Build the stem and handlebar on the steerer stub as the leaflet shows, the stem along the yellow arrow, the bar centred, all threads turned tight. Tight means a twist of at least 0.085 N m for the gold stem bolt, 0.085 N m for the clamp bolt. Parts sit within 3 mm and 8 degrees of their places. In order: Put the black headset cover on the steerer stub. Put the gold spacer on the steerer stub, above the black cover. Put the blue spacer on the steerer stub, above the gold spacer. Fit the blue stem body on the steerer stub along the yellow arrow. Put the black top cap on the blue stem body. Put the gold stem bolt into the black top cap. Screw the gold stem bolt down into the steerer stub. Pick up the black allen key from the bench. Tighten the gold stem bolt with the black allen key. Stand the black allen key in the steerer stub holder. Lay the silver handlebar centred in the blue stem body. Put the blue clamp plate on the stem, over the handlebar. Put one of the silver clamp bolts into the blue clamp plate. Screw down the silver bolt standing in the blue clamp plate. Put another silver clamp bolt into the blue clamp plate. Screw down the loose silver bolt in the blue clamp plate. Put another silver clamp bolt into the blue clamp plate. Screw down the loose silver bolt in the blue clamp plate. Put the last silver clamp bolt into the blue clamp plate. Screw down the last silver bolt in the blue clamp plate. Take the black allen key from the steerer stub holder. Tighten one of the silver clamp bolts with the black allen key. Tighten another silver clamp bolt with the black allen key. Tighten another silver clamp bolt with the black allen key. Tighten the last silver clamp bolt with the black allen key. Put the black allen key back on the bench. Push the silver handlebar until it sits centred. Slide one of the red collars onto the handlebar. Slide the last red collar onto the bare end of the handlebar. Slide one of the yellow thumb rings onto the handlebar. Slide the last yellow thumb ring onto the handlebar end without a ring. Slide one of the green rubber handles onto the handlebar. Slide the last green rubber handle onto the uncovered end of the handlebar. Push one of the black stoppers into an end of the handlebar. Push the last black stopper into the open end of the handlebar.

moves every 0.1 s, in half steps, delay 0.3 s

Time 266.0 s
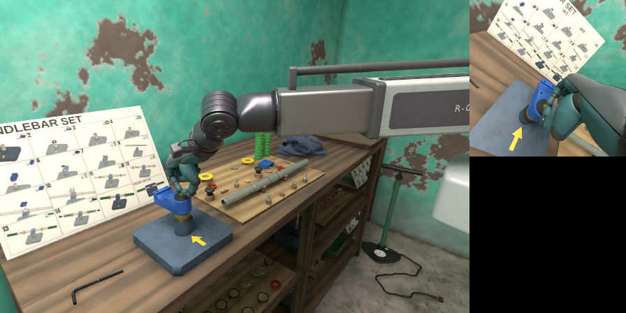C521 R472577390501600498446502584000t517538604i519555603m507532572r492528566l483531557e513524369

R499500501502594496500t501505497r500500498l500499500
R500498503502558496500t501503499i500501501m500500503r499500502l500499503
R500498506500522497500t501498500i499507503m500502507r499501507l501499507
Rt500495500i498510503m499503514l499502514
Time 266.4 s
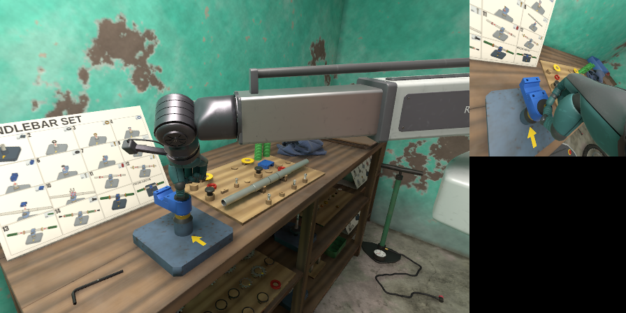C521 R472578389500600499518501598000t517539604i520551601m507532570r492529564l484531556e493524364

Rt501495501m500502508r499503510
Ri499506502m500501505
Rt501499500i500502501m500501503r500501503l500501502
Rt500500499r500500501l500500502
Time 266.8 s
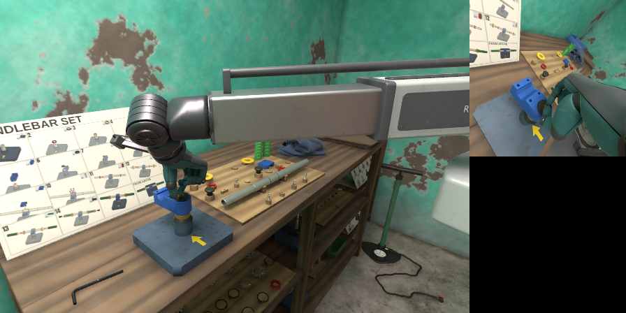C521 R472577389501600499535500594000t517536604i519558603m506534580r492530573l483531565e490524364

R501500501500492500500m500501503
R500500503499458501500m500501503
R501500504499420501500
R503498506500402500500
